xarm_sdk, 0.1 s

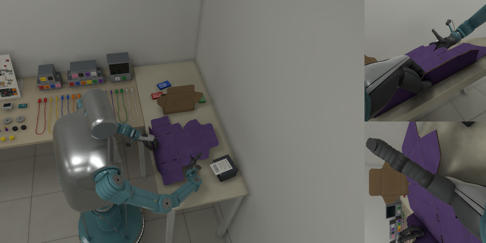R 519 6 867, -33 92 22, 63 38 -67, 89, tips 122 2 32, 21 105 124, 4 107 125. L 379 114 832, 28 -40 -88, -92 16 -36, 0, tips 15 -40 124, 20 -52 125, 5 -53 124. Base. Camera 60 -867 2387, 28 56 -78, 92 -38 6
right.set_servo_cartesian([518.6, 6.1, 867.3, -71.9, -44.8, 6.5])
right.set_gripper_position(787)
right.move_thumb(122.4, 2.2, 32.4)
right.move_index(21.3, 104.9, 124.5)
right.move_middle(3.9, 107.2, 125.5)
left.set_servo_cartesian([379.3, 114.5, 832.1, -157.6, -18.8, -107.3])
left.set_gripper_position(0)
left.move_thumb(15.1, -40.1, 123.7)
left.move_index(19.9, -51.8, 125.2)
left.move_middle(4.7, -52.7, 124.2)
base.move(0.0, 0.0, 0.0)

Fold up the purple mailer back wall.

right.set_servo_cartesian([515.3, 6.0, 861.5, -71.6, -43.5, 6.8])
right.set_gripper_position(814)
right.move_thumb(122.4, 0.3, 31.1)
right.move_index(22.0, 109.3, 123.2)
right.move_middle(-3.0, 109.4, 125.2)
left.set_servo_cartesian([380.3, 114.6, 832.4, -159.5, -18.8, -106.7])
left.move_thumb(15.7, -43.1, 122.7)
left.move_index(19.7, -49.3, 124.2)
left.move_middle(4.7, -52.2, 123.8)
base.move(-0.1, -0.1, 0.0)
